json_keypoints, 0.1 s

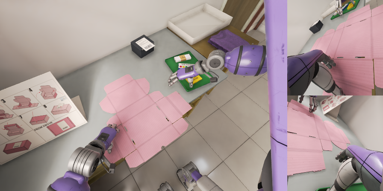R 486 -272 839, 4 2 -100, 66 75 4, 96, tips 15 -12 123, 21 106 124, 4 106 125, -13 107 122. L 435 185 830, 4 8 -100, -66 75 4, 82, tips 15 0 126, 21 -97 126, 4 -97 125, -12 -96 122. Base. Camera 243 101 1453, 44 -24 -87, -56 -83 -6
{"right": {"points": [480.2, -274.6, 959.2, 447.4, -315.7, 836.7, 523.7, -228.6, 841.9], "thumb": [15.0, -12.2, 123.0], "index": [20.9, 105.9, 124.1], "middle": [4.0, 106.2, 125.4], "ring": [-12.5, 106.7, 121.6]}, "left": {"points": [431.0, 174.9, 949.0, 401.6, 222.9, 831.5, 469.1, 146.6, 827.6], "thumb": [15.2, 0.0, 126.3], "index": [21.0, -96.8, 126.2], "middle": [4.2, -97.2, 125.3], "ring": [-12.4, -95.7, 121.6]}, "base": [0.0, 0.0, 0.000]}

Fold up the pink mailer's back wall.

{"right": {"points": [500.5, -314.4, 965.6, 477.7, -352.0, 839.8, 539.3, -254.6, 853.0], "thumb": [14.9, -12.0, 123.1], "index": [21.1, 105.6, 124.3], "middle": [3.9, 105.7, 125.3], "ring": [-12.6, 106.7, 121.6]}, "left": {"points": [414.5, 144.2, 947.8, 395.5, 197.6, 830.3, 450.7, 111.0, 826.9], "thumb": [15.2, 3.8, 124.7], "index": [21.0, -94.8, 125.2], "middle": [4.2, -93.0, 125.1], "ring": [-12.4, -94.7, 121.6]}, "base": [0.1, 0.1, 0.000]}
